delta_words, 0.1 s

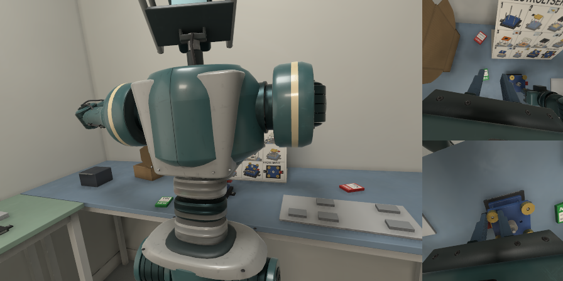R 13 328 837, 0 100 0, -92 0 38, 23. L -145 111 989, 25 88 39, 84 0 -54, 36. Base. Camera 419, -2 20 98, 100 8 0

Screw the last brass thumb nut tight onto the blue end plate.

R right 1 cw 28 close 23 L right 0 B500500500
